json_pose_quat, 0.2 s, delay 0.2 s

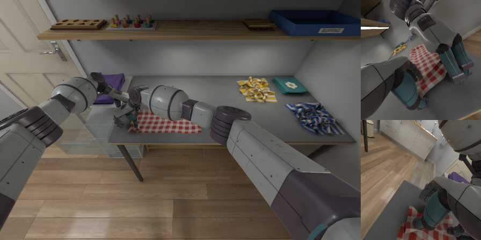R 700 313 834, 0 0 -100, 7 100 0, 64, tips 21 16 153, 30 100 155, 6 100 155. L 821 327 836, -1 -15 -99, -1 99 -15, 65, tips 21 -15 154, 30 -101 155, 6 -100 155. Base. Head 0 49. Camera 161 0 1495, 66 0 -75, 0 -100 0
{"right": {"position": [0.700, 0.313, 0.834], "rotation": [0.002, -0.037, -0.999, -0.001], "gripper": 0.064, "thumb": [0.021, 0.016, 0.153], "index": [0.030, 0.100, 0.155], "middle": [0.006, 0.100, 0.155]}, "left": {"position": [0.821, 0.327, 0.836], "rotation": [0.005, 0.005, -0.997, 0.078], "gripper": 0.065, "thumb": [0.021, -0.015, 0.154], "index": [0.030, -0.101, 0.155], "middle": [0.006, -0.100, 0.155]}, "base": [0.000, 0.000, 0.000], "head": [-0.001, 0.851]}

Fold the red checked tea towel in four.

{"right": {"position": [0.700, 0.315, 0.833], "index": [0.030, 0.101, 0.155]}, "left": {"position": [0.821, 0.329, 0.835], "thumb": [0.022, -0.015, 0.154], "middle": [0.006, -0.101, 0.155]}, "head": [-0.003, 0.851]}
